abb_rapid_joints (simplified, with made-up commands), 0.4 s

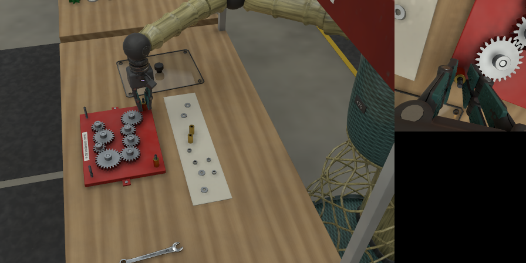R joints 83 50 96 90 86 91 -58, 823 -319 49, -1 1 -100, 99 12 0, 20. Torso joints 624. Base. Camera 904 879 1090, -16 -69 -71, -98 22 0
MoveAbsJ [83.4,50.0,96.1,89.7,86.4,91.0,-57.7], v10, fine, tool0;
g_MoveTo 20.4;
Set_torso [624.1];
Set_base [0.0,0.0,0.0];

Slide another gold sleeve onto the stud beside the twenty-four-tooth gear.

MoveAbsJ [84.1,50.1,96.2,89.8,86.8,91.6,-57.6], v30, fine, tool0;
g_MoveTo 22.5;
